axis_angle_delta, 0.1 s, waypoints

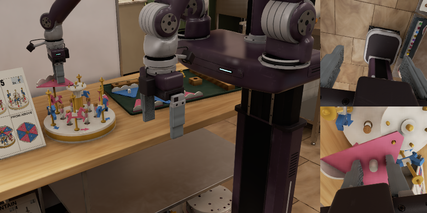R 391 -589 997, 0 0 -100, 17 99 0, 40. L 440 167 1107, 0 0 -100, 0 -100 0, 94. Base. Camera 864 768 1466, -53 -75 -40, -81 58 -2

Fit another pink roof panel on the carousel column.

right position: 0.0 -0.1 3.1; rotation: -0.17 -0.22 0.96 0.5
left position: -0.1 0.0 0.0; rotation: -0.73 -0.69 -0.01 0.1
base: 0.1 0.0 0.0
